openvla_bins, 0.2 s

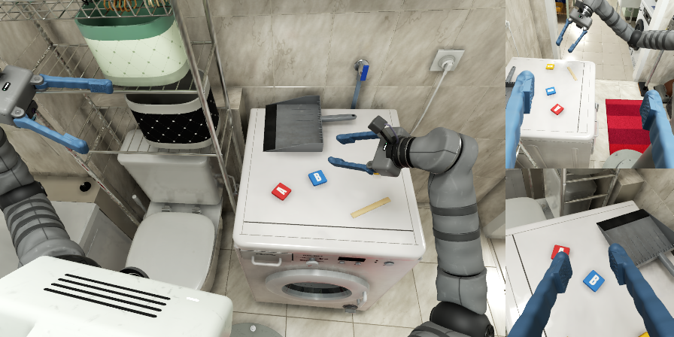R 218 -45 787, -55 -7 83, 38 -91 18, 45. L -295 -100 586, 96 22 18, -11 88 -46, 124. Camera 923, -9 -57 -82

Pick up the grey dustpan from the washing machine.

129 119 169 126 143 120 92 128 128 128 128 128 128 255
